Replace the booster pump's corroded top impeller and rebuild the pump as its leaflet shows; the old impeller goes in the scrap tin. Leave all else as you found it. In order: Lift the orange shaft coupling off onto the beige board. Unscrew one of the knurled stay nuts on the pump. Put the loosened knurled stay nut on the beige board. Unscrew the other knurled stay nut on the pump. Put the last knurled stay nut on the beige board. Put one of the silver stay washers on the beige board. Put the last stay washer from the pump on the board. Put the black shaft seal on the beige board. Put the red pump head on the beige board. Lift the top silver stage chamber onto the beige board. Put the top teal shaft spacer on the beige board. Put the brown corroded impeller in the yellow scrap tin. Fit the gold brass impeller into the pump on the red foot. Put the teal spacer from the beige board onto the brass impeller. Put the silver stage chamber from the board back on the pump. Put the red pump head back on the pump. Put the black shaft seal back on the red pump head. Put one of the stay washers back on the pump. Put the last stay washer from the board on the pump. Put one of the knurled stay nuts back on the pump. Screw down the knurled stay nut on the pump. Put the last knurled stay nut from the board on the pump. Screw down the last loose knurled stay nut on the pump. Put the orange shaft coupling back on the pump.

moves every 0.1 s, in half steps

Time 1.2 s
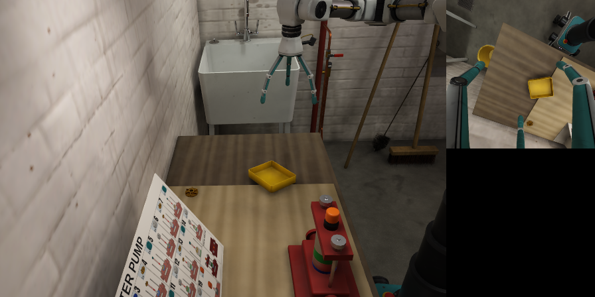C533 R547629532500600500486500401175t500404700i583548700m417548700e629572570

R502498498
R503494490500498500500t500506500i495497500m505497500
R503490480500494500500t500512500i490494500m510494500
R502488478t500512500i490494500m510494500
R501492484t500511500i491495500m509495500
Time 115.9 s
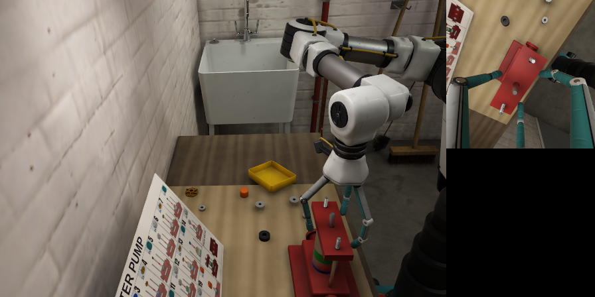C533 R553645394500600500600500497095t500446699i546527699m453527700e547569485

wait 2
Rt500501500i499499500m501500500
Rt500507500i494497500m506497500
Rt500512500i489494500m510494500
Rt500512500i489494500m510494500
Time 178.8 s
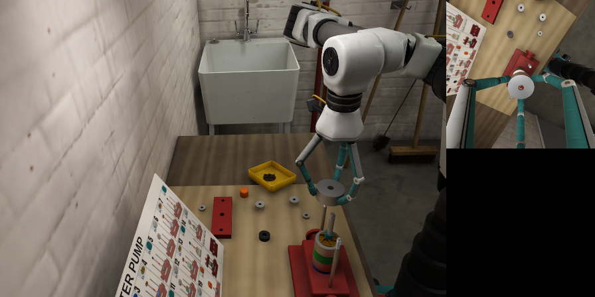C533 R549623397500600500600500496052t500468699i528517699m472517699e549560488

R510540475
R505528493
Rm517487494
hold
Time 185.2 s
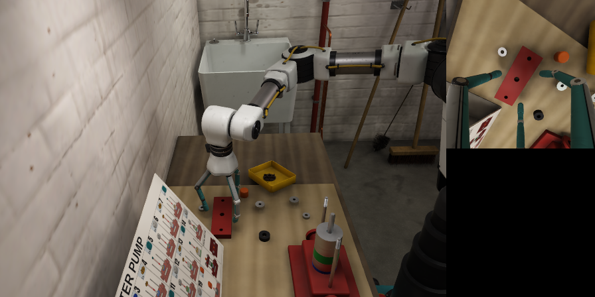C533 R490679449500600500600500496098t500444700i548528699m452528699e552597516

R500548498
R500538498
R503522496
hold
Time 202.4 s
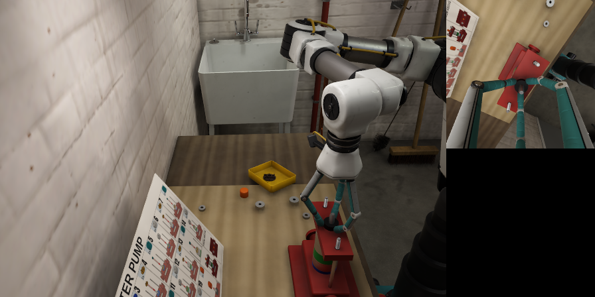C533 R549641394500600500600500496026t500483699i516510699m482511699e547569486

R500496498t500499500i500501500m499500500
R501492496t500499500i501501500m499500500
R503480496t500498500i501501500m498501500
R503462496t500497500i502501500m498501500
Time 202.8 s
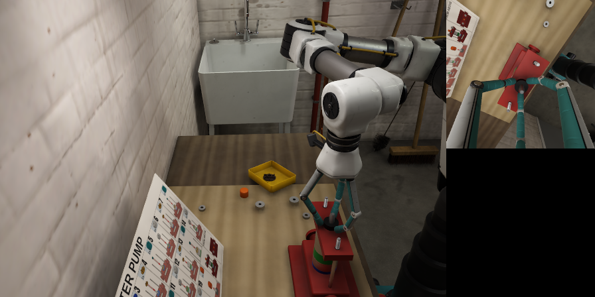C533 R549640394500600500600500496030t500481699i518511699m480512699e547569485

R502436498t500495500i504502500m497502500
R502416502t500495500i504502500e511454506
R503416519i503501500m499500500
R504428541t500498500
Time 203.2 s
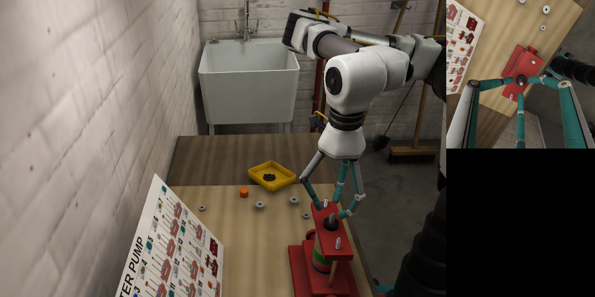C533 R549629394500600500600500496038t500475699i522513699m477514699e549562486

R504456576
R504482602
R506512618e520518619
R507536621e524530619
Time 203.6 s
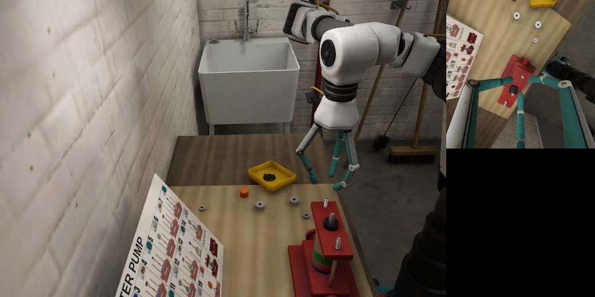C533 R549623411500600500600500496039t500474699i522513699m477513699e551561502

R506556614e528538616
R506570606
R505584594
R505594584
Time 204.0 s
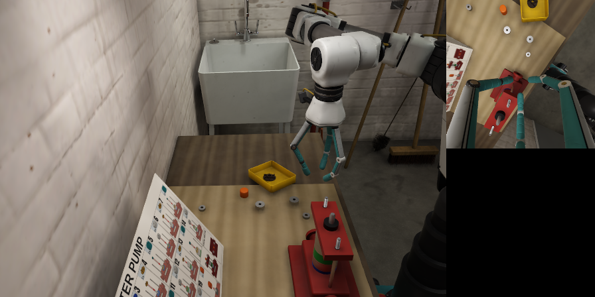C533 R550634431500600499600500496039t500474699i522513699m477513699e556569522

R505604574
R504612563
R504618549
R504620539e526574543
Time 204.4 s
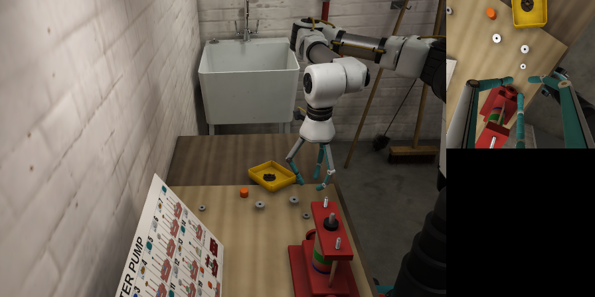C533 R550654443500600500600500496039t500474699i522513699m477513699e561582534

R502620527e521568532
R501612516
R503592507
R502566502
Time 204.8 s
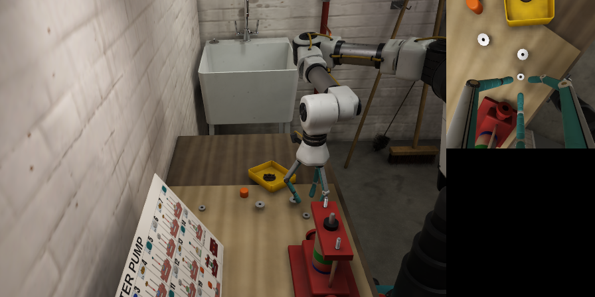C533 R550674447501600500600499496039t500474699i522513699m477513699e564594537

R502536498
hold
hold
hold
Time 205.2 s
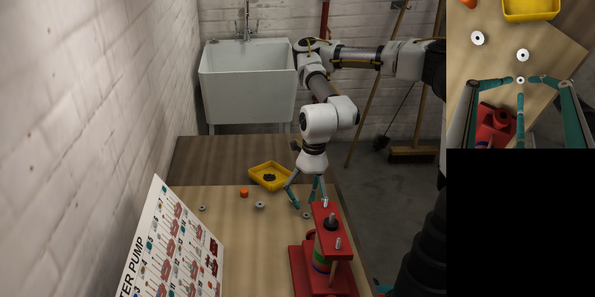C533 R550679447500600500600500496039t500474699i522513699m477513699e564597537

R502518498t500501500i498499500m502499500
R500536498t500504500i496497500m504498500
R500546498
R500538498t500504500i496497500m503498500
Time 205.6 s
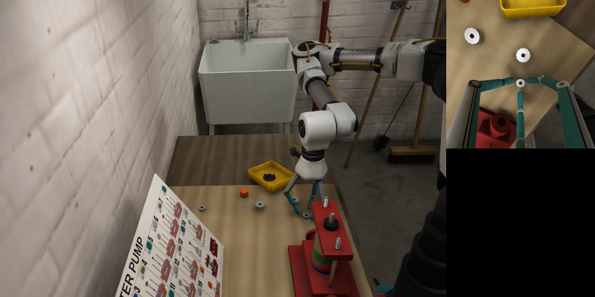C533 R550685447500600500600500496031t500478699i519511699m481511699e564600537

R502524498t500504500i496498500m503498500
Ri496498500m503498500
R502502498t500504500i496498500m503498500
Rt500504500i496498500m503498500
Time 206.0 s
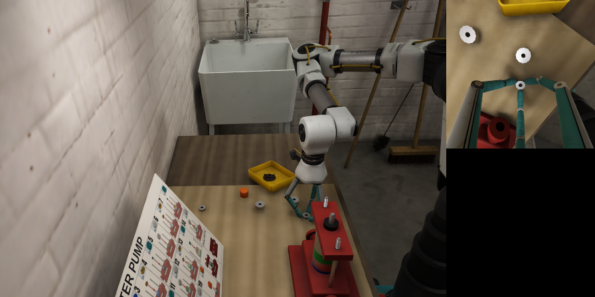C533 R550687448500600500600500496022t500483699i515508699m484509699e564602537

R500500498i496498500m503498500
Rt500504500i496498500m503498500
Rt500499500i501500500m500501500
Rt500503499i495497498m504498498
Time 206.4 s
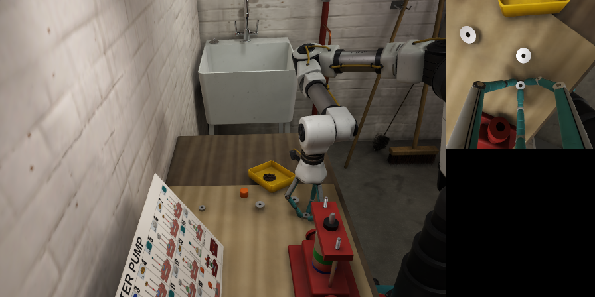C533 R550687448500600500600500496020t500484699i514508699m486508699e564602537

R502498498t500506498i491494497m508495497
R502494498i492495497
R502488498m507496498
R502478498
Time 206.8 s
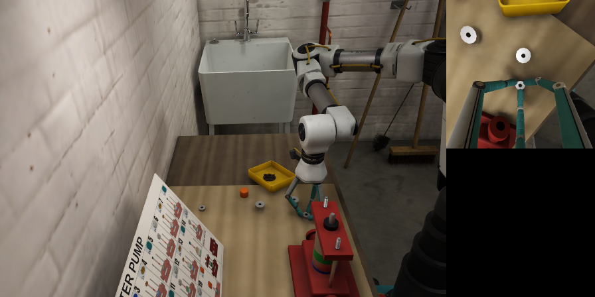C533 R550686448500600500600500496017t500485699i512507699m487507699e564602537

R502456498
R501430496
R501402494
R502382490
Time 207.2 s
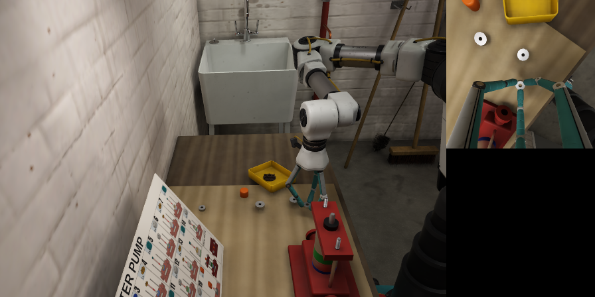C533 R550674447500600500600500496017t500485699i512507699m487507699e564596537

R502372484e492420497
R502370476e490416488
R502372464
R501376456
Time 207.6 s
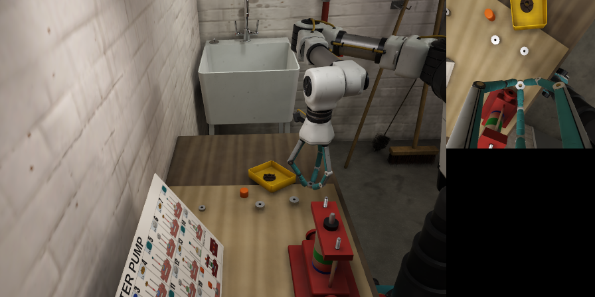C533 R550651443500600500600500496017t500485699i512507699m487507699e562581534

R503382442
R503388432
R503396417
R501408407e473436415
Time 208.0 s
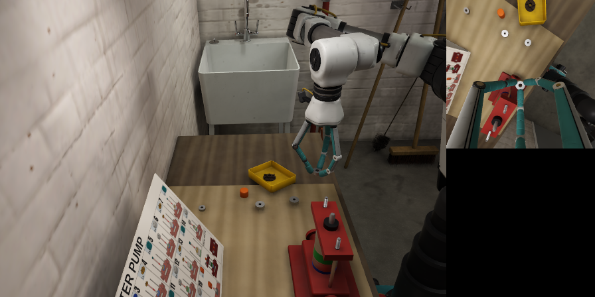C533 R550634433500600500600500496017t500485699i512507699m487507699e557569523

R503430393
R501454389
R503490403
R502518425
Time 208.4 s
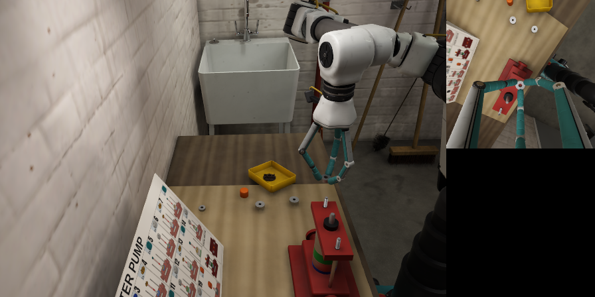C533 R550625413500600501600500496017t500485699i512507699m487507699e552562505

R503538458
R501540480
R503528494
R502514498i494495498
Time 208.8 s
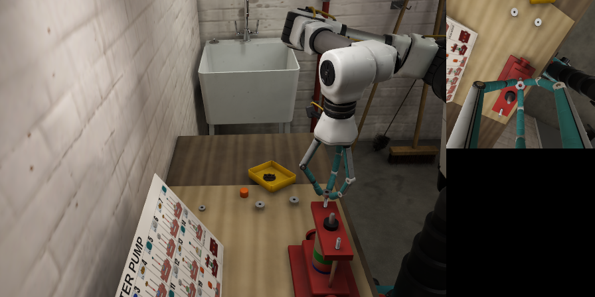C533 R550632409500600500600500496017t500485699i512507699m487507699e550565500

hold
hold
hold
R502504498
R502508498
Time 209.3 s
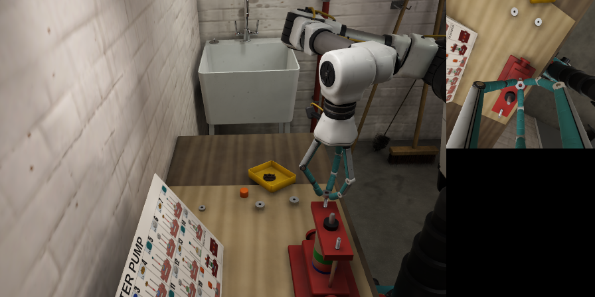C533 R550632409500600500600500496017t500485699i512507699m487508699e549566500

R502514498
R502516498e499506504
R503524496e498510502
R503530496e495514505
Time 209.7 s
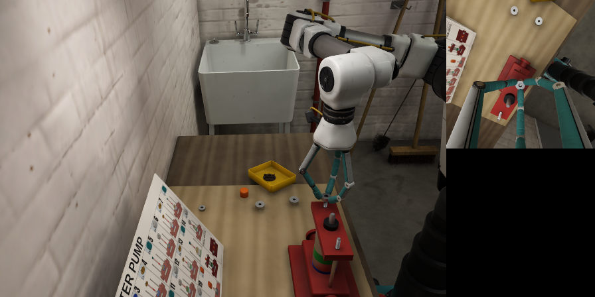C533 R550635409500600500600500496017t500485699i512507699m487508699e549567501

R503534496
R500526498
R502516498
hold
